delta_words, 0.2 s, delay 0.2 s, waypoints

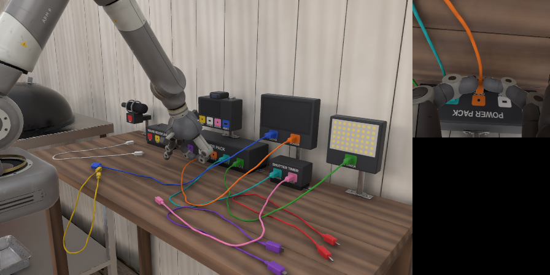R -32 354 1065, 28 92 28, -73 1 68, 6, tips 0 -17 157, 30 116 164, 0 12 160, -30 126 156. Base. Camera 392, 0 25 97, 100 0 0

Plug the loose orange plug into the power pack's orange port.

R right 6 down 3 away 7 tipaway 0 close 6t500512493i500505495m500480487r500500500 B500500500
